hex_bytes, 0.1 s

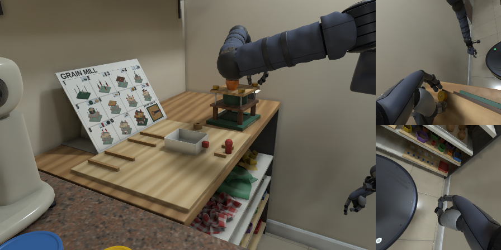R 780 821 1004, 24 93 -28, -60 37 71, 0, tips 32 78 95, 29 110 121, 5 40 64, -10 37 59, -22 37 54. L 287 235 1150, -6 97 22, -97 0 -25, 32, tips 16 -23 124, 23 -70 125, 7 -70 125, -10 -41 63, -21 -40 57. Camera 1308, 0 35 94, 100 1 0

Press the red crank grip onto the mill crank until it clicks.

800800800800800800FFF8008008008008008008008008008008008008008008007F48047B67F08047ADABD800800800800800800800800800800800800800800800
